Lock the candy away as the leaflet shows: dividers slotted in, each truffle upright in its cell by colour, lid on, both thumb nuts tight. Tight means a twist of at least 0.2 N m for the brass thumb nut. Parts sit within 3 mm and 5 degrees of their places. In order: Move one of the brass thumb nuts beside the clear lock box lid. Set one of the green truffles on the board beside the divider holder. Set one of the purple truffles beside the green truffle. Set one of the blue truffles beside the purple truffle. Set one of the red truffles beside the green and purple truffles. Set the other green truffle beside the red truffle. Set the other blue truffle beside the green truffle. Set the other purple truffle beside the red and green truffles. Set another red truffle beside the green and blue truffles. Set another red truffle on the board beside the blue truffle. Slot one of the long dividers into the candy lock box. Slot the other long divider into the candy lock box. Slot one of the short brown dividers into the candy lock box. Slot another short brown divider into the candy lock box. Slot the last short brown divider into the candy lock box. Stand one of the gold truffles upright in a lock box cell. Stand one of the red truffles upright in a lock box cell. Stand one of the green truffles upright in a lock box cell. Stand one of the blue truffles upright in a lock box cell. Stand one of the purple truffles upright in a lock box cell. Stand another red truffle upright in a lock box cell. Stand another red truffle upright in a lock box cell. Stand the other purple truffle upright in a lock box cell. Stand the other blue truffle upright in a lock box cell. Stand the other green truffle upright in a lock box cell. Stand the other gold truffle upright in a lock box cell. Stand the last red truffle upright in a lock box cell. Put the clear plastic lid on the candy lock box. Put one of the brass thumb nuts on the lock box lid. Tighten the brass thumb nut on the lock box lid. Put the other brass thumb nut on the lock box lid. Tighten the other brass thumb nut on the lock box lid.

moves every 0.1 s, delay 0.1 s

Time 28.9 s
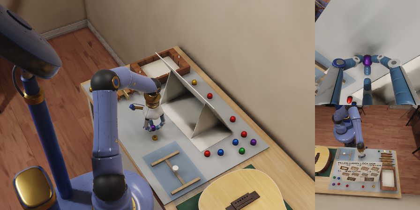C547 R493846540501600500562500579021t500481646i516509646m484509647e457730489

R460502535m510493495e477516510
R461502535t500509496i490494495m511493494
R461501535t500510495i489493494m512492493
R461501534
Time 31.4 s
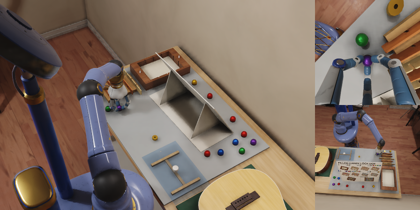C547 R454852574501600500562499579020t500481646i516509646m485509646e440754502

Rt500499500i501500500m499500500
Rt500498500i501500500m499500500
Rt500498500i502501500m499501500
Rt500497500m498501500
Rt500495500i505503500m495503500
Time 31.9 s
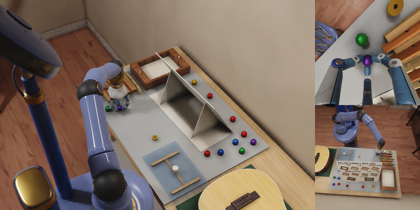C547 R454852574501600500562499579025t500479647i518510646m483510647e440754502

Rm495503500
hold
hold
hold
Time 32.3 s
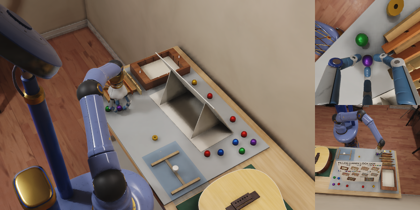C547 R454853574501600500562499579036t500474647i523513646m478513647e440754502

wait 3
R502485498t500496500i503502500m497502500
R505470495m496502500
R515465486t500496500i503502500
R526468476m498501500
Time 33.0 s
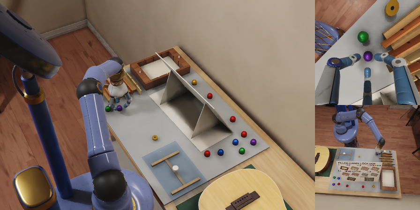C547 R455846573501600501562499579040t500472647i524514646m476514647e440750500

R535479469499501500500
R539490465
R542497463499501500500e513478486
R542500463e514481488
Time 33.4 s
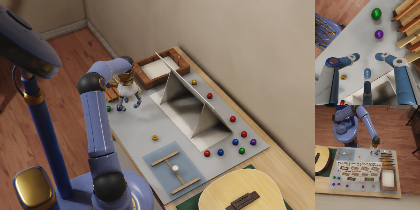C547 R469836561500600501562499578044t500470647i526515647m474515647e445735492

R542500463e517483488
R542500463499501500500e518485488
R541500463e519487489
R541499463e520487490
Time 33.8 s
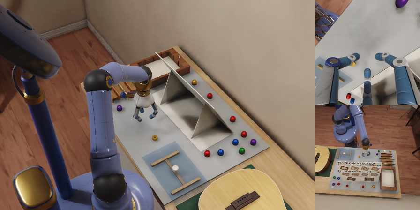C547 R488836545500600501563499578044t500470647i526515647m474515647e452727487

R542500463500501499500e520489490
R541500464
R541499464499501500500
R541499464499501500500
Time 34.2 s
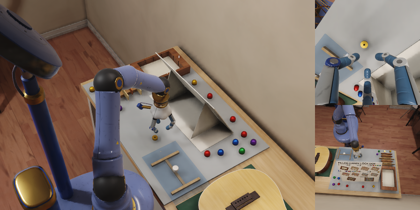C547 R509836527501600501564499577044t500470647i526515647m474515647e465721481

R541500463
R541500463500501500500
R543500465e523500495
R544500468
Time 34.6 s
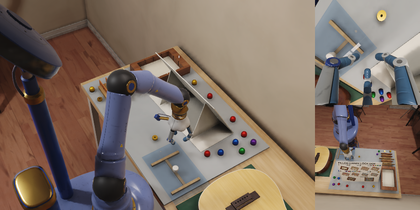C547 R525836512500600501565499576044t500470647i526515647m474515647e473720477

R546500473499501499500
R550500479
R551502492500501499500
R551503506
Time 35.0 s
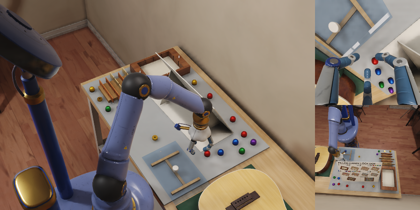C547 R549836500500600500566500575044t500470647i526515647m474515647e489725478

R547506517500501500500
R540509521
R526513516500501499500
R513514509e508517508
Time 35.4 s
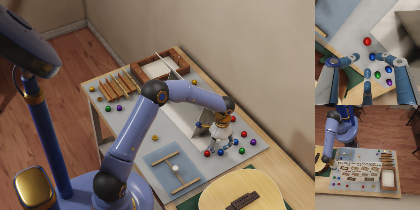C547 R568840507499600499567501574044t500470647i526515647m474515647e502738483

R504508505e502508505
R501502502501500499500e499501501
hold
hold
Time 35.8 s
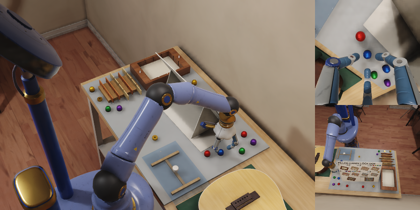C547 R570843508500600500567500574044t500470647i526515647m474515647e502740484

hold
R500511500t500505500i496498500m505497500
R500521499
R500522499t500505500i496498500
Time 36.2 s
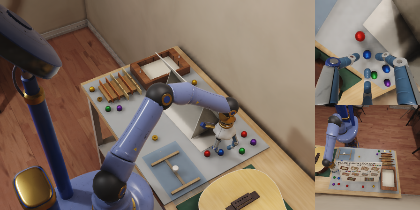C547 R570846508500600500567500574041t500472647i525514647m476514647e504743485

R500516500t500505500i496497500m505497500
R500509500t500505500i496497500m505497500
Rt500505500i496497500m505497500
Rt500505500i496498500m505497500
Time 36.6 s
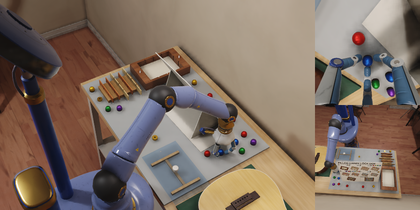C547 R570852508500600500567500574030t500477647i521512647m480511647e505745485

Rt500505500i496498500m505497500
Rt500501500i495498500m501499500
Rt500503498i495497498m505497497
Rt500507496i491495495m510494494
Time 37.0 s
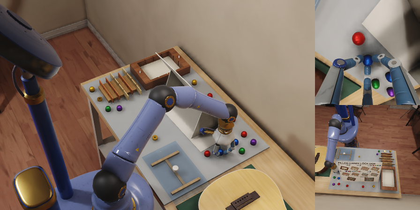C547 R570852508501600500567500574023t500481647i517510647m483509648e505745485

Rt500509496i490494494m512493493
Rt500507497i492496495m509495495
Ri493496496m509496496
R500497500
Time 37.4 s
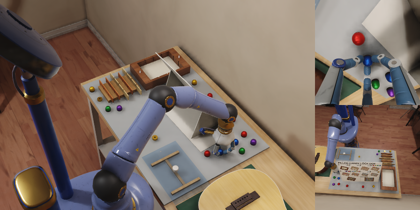C547 R570852508500600500567500574021t500482646i517509646m484509646e505745485

R499486498
R495475492500499500500
R484479477500497500500
R474489464500495501500i491495496m509494496e483469485
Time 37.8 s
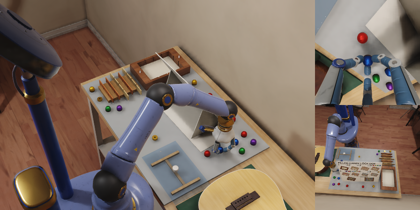C547 R567845503501600501565499576021t500482646i517509646m485509646e501737482

R464495464500494501500
R458499473499492500500t500508497i490494495m510494495
R454500494499492500500t500509496i489494495m511493494
R452500516499493501500m512493494
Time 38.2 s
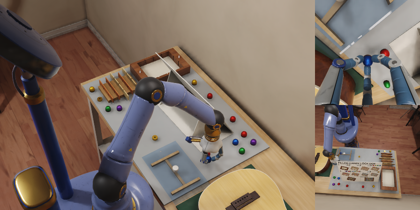C547 R552843492501600501558499581021t500482646i517509646m485509646e494727476

R454500529499494501500
R459500536499495501500t500507497i490495496m510494495
R462500539499495501500t500506498i492496497m508495496e474502514
R463500540500494501500e475504514
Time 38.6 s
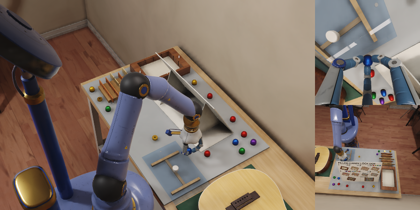C547 R530843508501600500550500587021t500482646i517510646m485509646e479723479

R462500540500494501500i492495496
R463500540500495500500
R463500540500495500500
R463500540501495500500
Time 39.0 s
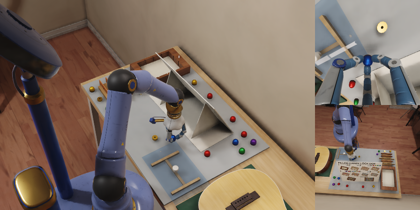C547 R516843523501600499543500590021t500481646i517509646m485509646e471724483

R464500540501495500500
R463499540501494501500e480512512
R463500540500494501500
R463500540500495500500
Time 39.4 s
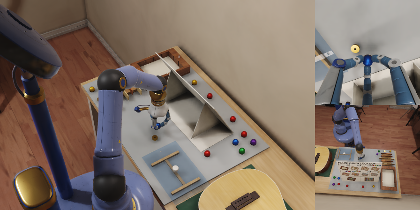C547 R499843541500600500535500594021t500481646i517509646m485509646e462729489

R463499540501495500500t500508497i491495496m509495496
R464499539501495500500t500509496i490494495m510494495
R464500539501495500500i488494494m512493494
R464503539501495500500
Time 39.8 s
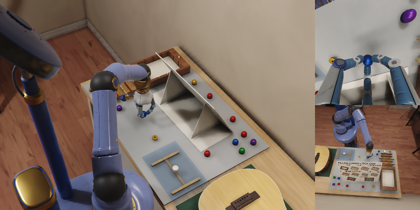C547 R482843559500600499528501596021t500482646i517509646m485509646e455736494

R467510536501495500500t500509496e488529517
R473516531501495500500e491531516
R483518519e495524512
R494517508
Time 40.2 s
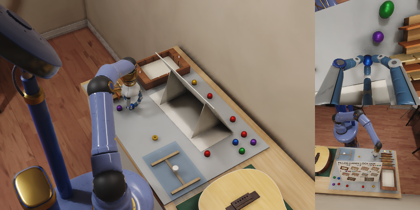C547 R468850574501600499521501598021t500482646i517509646m485509646e449751503

R499510502t500507496i491494495m510494495
Rt500506497i493495496m508495496
hold
hold
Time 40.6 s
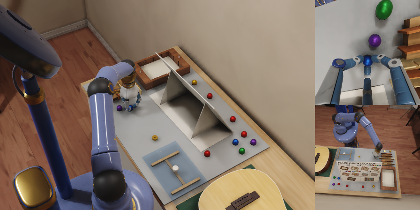C547 R468852574501600500521500598021t500482646i517509646m485509646e449753503

hold
Rt500503499i496498499m504498499
Rt500500499i499500500m501500500
Rt500499500i501500500m499500500
Rt500498500i501501500m499501500
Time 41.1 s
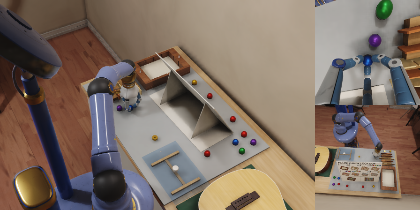C547 R468852574501600500521500598023t500480646i518510646m484509647e449753503

Rt500498500i502501499m498501499
Rt500497500i502501500m498501500
Rt500496500i504502500m495503500
Rt500496500i503502500m495503500
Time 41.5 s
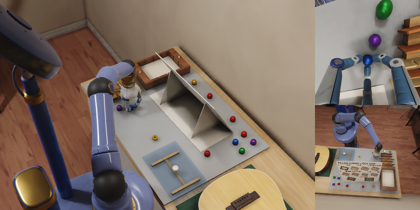C547 R468852574501600500521500598028t500478646i520511646m482510647e449753503

hold
hold
Ri500501501
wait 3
R501485498t500501500i497498499m502499499
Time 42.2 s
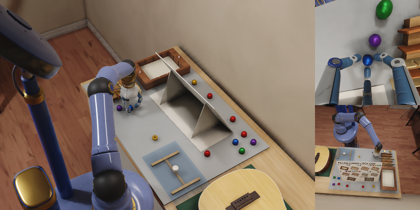C547 R468852574501600500521500598036t500475646i522513647m478513647e449753503

R504471495t500504499i493496497m507496498
R510466483t500501500i498498499m502499499
R518468472501499500500t500504499i495497498m506497498
R524478463t500498501i503502501m497502501
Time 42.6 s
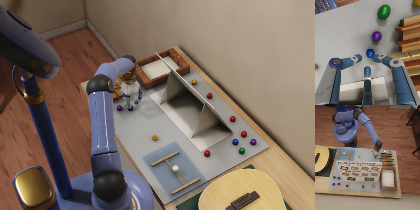C547 R470842571501600501521499598028t500477646i518510645m481511645e450745499

R527489457501500500500
R529497455501500500500t500498501e509470476
R530500453501499500500i502501501e510475478
R529500454501499500500
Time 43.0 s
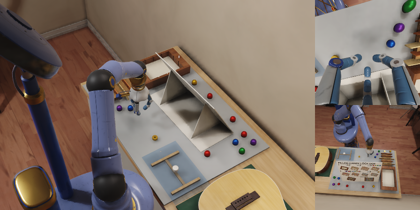C547 R483836551501600505520495598032t500476646i520512646m479512646e455726486

R530500455501499499500
R530500454501500499500
R530500455501500499500
R532501457501499500500
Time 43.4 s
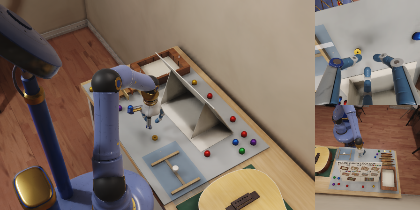C547 R495836533501600507519493598033t500476647i521512646m479512646e461719478

R536502460501499500500
R540503465501500499500
R543504469501500499500e523500494
R547506476502499499500e526504499
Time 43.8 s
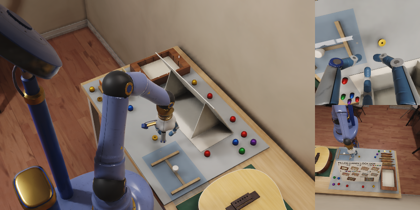C547 R511837516502600510518490598033t500476647i521512646m479512646e471714470

R550507481502499499500
R551508487502500499500
R551508492502500499500
R550508496
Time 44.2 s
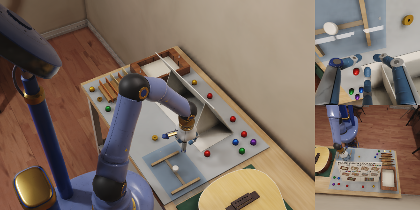C547 R536840507502599513517487598033t500476647i521512646m479512646e488719471

R545508498502500499500
R534506499
R522504499
R511501500
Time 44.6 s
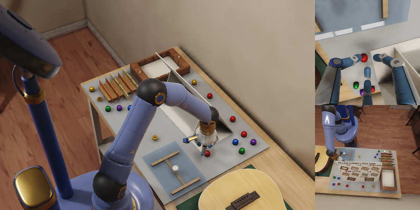C547 R552843506502599515517485597033t500476647i521512646m479512646e497725472

hold
hold
hold
hold
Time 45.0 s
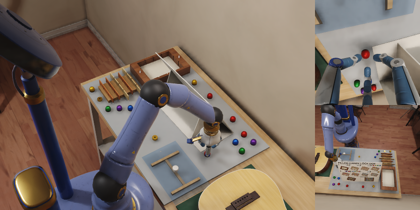C547 R555844506503599515517484597033t500476647i521512646m479512646e498726472

R500510500500499500500
R501520500
R502521500
R500516500501500500500e506509505
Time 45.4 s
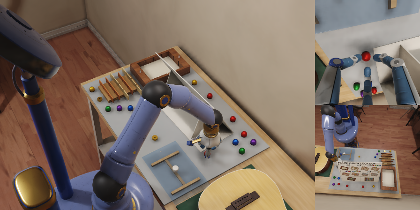C547 R555850506502599515516485598033t500476647i521512646m479512646e502729474

R500508500
hold
hold
hold
Rt500505500i496498500m504498500
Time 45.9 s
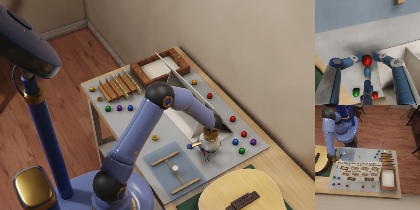C547 R555853506503599516516484597033t500476647i521512646m479512646e502731475

hold
Rt500505500i496498500
Rt500505500i496497500m504498500
Rt500505500i496497500m504498500
Rt500501499i498499499m501499499
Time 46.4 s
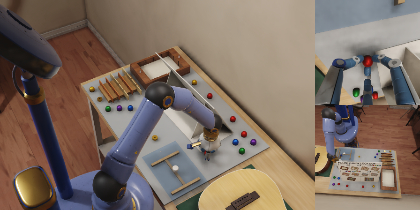C547 R555853506503599516516484597023t500481647i517510647m483510647e502730475

Rt500504497i494496496m505496497
Rt500508496i489494494m510494495
Rt500510496i488493494m512493494
hold
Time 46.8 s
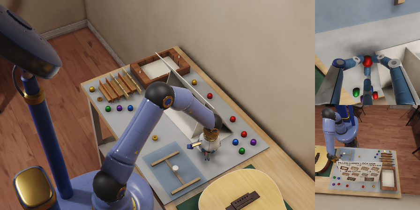C547 R555853506503599516516484597021t500482646i516510646m483510646e502731475

hold
hold
R499485498
R495473494
R482478483500498500500
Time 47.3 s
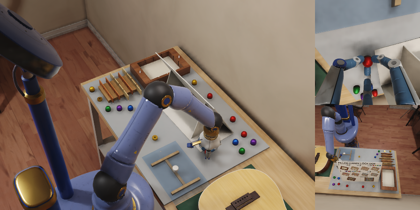C547 R555848506503599516516484597021t500483646i516510646m483510646e501729474

R468489476499496500500
R458496490499495500500
R451499509500496501500
R452500521500497501500
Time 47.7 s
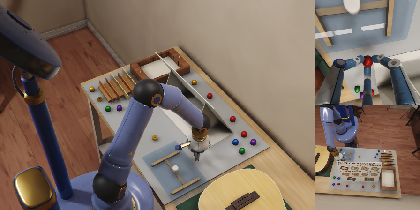C547 R537844502502599516510483598021t500483646i516510646m483510646e490718467

R453500526499497501500
R454500529499497501500e472498512
R455500531500497500500e473499512
R456500531500497500500e474500511
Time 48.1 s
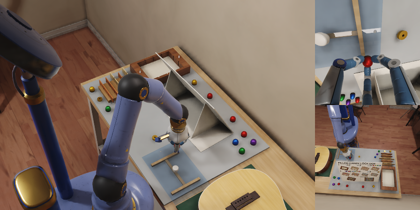C547 R519844512501599516506484599021t500483646i516510646m483510646e482717470

R456500530500497501500e475501511
R456499531500497501500
R456499531500497500500
R455500530501497500500
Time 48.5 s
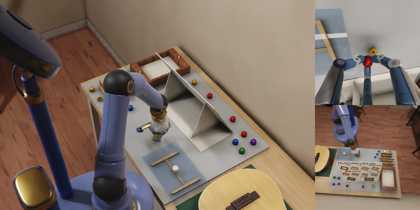C547 R499843526501599515502485599021t500483646i516510646m483510646e470717475

R456499530501497501500
R456499530500497501500
R456500531500497500500e472510511
R456500530501497500500e472511510
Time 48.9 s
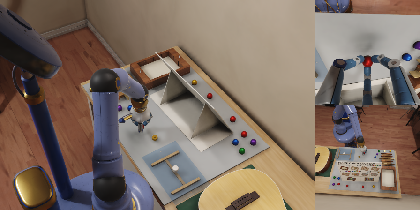C547 R477844541500599515497485599021t500483646i516510646m483510646e455721480

R456500530501497500500
R456500530500497500500
R457502530500497500500
R461509527501497501500
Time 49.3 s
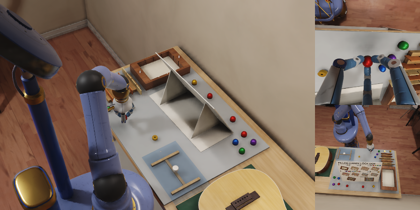C547 R459844553500599515493485599021t500483646i516510646m483510646e446726484

R467516523501497501500
R480518515i490492494m512494494
R492516506
R499509501
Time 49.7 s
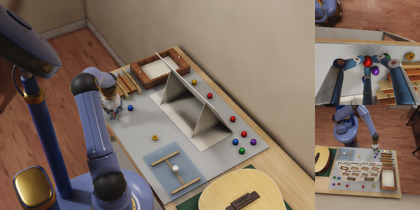C547 R447851561498599515490485598021t500482646i516509646m484510646e439735490

hold
hold
R500500499
Ri489494495
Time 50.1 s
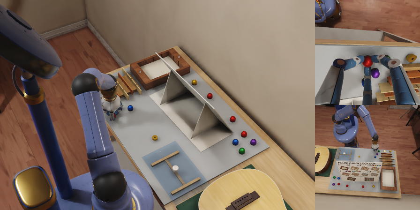C547 R447852561498599516490484598021t500482646i516509646m484510646e440735491

hold
Rt500507497i491495496m508495496
Rt500502499i497498499m503498499
Rt500499500i501500500m499500500
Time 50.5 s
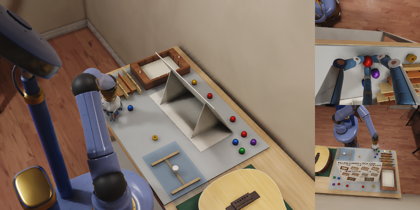C547 R447852561498599516490484598021t500482646i516510646m484510646e440735491

Rt500498500m499501500
Rt500498500i502501500m499501500
Rt500498500m498501500
Rt500495500i504503500m496502500
